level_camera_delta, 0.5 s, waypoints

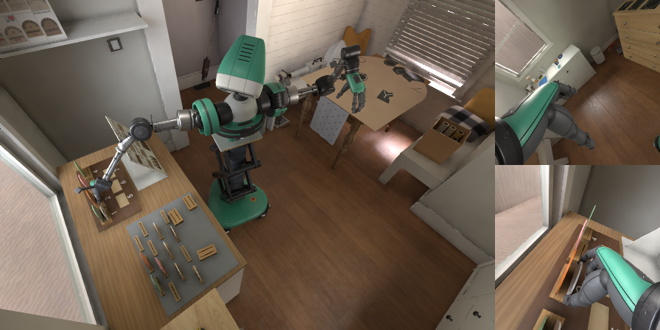R -762 1186 665, -25 95 -20, -60 1 80, 49, tips 15 3 125, 15 90 125, 6 44 67, -10 42 59, -22 40 54. L 513 676 915, 0 100 0, -46 0 89, 96, tips 15 12 123, 21 -106 124, 4 -106 125, -13 -107 122, -28 -104 102. Base. Camera 1268, 5 79 61, 100 -6 0

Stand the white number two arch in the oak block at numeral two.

R500503500500500500485t501507501i500495500m500500500r500500500l501499501 B500500500
